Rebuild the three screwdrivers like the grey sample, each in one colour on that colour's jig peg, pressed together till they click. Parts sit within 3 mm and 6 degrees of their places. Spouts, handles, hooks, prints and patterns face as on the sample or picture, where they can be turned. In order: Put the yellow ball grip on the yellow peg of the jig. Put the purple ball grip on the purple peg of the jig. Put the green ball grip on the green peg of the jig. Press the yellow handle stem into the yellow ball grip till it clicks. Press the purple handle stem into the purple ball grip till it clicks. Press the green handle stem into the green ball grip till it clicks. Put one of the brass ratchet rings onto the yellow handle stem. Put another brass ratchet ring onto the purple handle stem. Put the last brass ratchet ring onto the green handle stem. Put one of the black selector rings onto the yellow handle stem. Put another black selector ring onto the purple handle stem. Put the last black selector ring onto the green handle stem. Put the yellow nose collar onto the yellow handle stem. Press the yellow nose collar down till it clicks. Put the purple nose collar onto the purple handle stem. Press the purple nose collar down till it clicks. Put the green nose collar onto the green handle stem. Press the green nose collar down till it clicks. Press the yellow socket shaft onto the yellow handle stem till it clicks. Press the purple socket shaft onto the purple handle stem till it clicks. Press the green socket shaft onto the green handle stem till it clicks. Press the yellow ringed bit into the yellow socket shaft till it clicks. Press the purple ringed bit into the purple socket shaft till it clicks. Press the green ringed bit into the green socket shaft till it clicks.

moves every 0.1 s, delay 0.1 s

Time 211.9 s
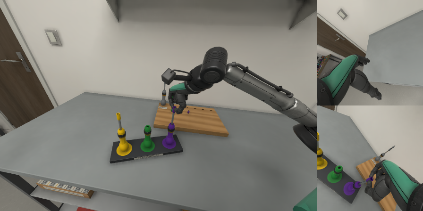C531 R519557336500600504466496594003t518534606i518557608m507545563r490543556l478542551e605541292 L384537301500600499534499406096t515512623i521394624m504394625r487393622l472396602e376541214 E480523

R500505500
R500504500
R500503500
hold
hold
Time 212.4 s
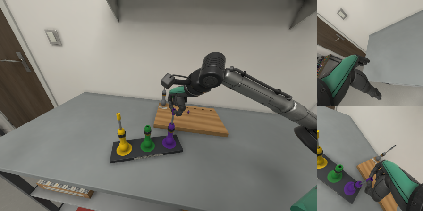C531 R519560336500600504466496594003t518534606i518557608m507545563r490543556l478542551e606541292 L384537301500600499534499406096t515512623i521394624m504394625r487393622l472396602e376541214 E480523

Rt500507497i501492495
Rt501511495i503488493m500500501
Rt501512494i503487492
R500502499t501511495i501488493m499500500
R500504499t502509496i498491494m500500499
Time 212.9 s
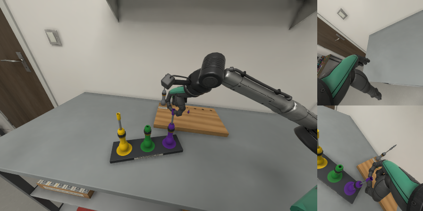C531 R519560336500600504466496594002t517534606i521557608m507545563r490543556l478542551e606542292 L384537301500600499534499406096t515512623i521394624m504394625r487393622l472396602e376541214 E480523

R500505500t502508497i501491495
R500507500t502510496i502489494
R500508500t502512494i502488493
R501509500t502513494i501486492
R501510500t502514494i497485491
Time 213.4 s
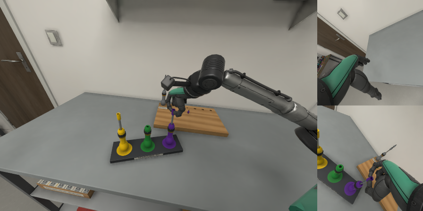C531 R519561336499600505466495594002t518534605i524557608m507545562r490543556l478542551e606542292 L384537301500600499534499406096t515512623i521394624m504394625r487393622l472396602e376541214 E480523

R500511500t503515493i497484490
Rt504515493
Rt504516492i502483490
hold
hold
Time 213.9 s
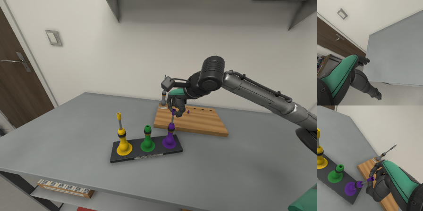C531 R519561337499600505466495594002t515535605i519558608m507545562r490543556l478542551e607542292 L384537301500600499534499406096t515512623i521394624m504394625r487393622l472396602e376541214 E480523

hold
R501505501t503508497i502491496
R501501501t500500501i500499500
R501500501t500499500i500501500
Rt499498500i499502500
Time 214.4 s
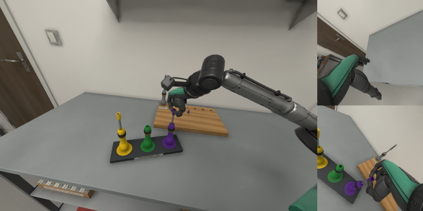C531 R519561336500600504466496594002t515535605i518559608m507545562r490543556l478542551e606542291 L384537301500600499534499406096t515512623i521394624m504394625r487393622l472396602e376541214 E480523

Rt500497501i500502500
R500500499t500497500i500503500
R500496500t501494500i499506499m500499504r500498503l500499503
R500490500t502496500m500498507r500499503
R500482502t502498501i499503500m500499508r500498506l501498506
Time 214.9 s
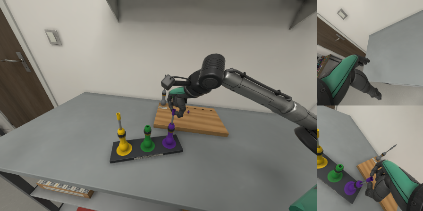C531 R519560336500600504466496594011t515529605i518564607m507544565r490542558l478541552e606542292 L384537301500600499534499406096t515512623i521394624m504394625r487393622l472396602e376541214 E480523

R501475507t502500501m500500506r500500504
R503475519500501500500m500500505r500500502l500500503
R505481531500503500500r500500502l500500502e491495509
R506491544500504501500r500500502
R507501551501504501500
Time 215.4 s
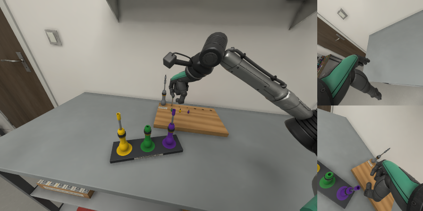C531 R521549346500600504469496595012t517528606i517566608m507543574r490541563l478540558e602540296 L384537301500600499534499406096t515512623i521394624m504394625r487393622l472396602e376541214 E480523

R508510554501504500500r500500502l501500501
R508514554501504500500
R508517553501505500500r500499501
R508518552502505500500r500499501
R508520552502505500500
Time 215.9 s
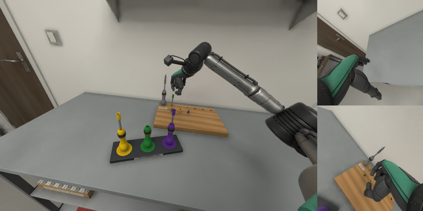C531 R525555374499600504476496597012t517528606i517566608m507543574r490541565l479539559e594542302 L384537301500600499534499406096t515512623i521394624m504394625r487393622l472396602e376541214 E480523

R508522552502505500500e481502511
R508523551501505500500
R508522551501505501500
R507524550502504501500
R506524548502503500500
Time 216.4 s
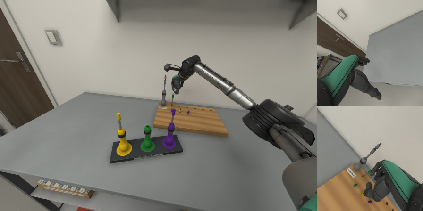C531 R529566402499600504485496599012t517528606i517566608m507543574r490540566l479539559e582544308 L384537301500600499534499406096t515512623i521394624m504394625r487393622l472396602e376541214 E480523

R506523542502503499500
R505520533
R503516520
R502511510
R501506504
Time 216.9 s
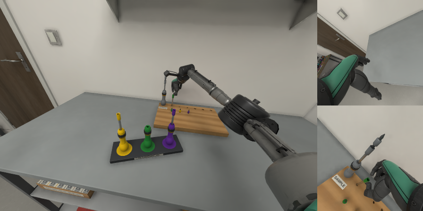C531 R532577419499600505487495599012t517528606i517566608m507543574r490540566l479539559e564543314 L384537301500600499534499406096t515512623i521394624m504394625r487393622l472396602e376541213 E480523

hold
hold
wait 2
R500502501
R500505501
R499508501
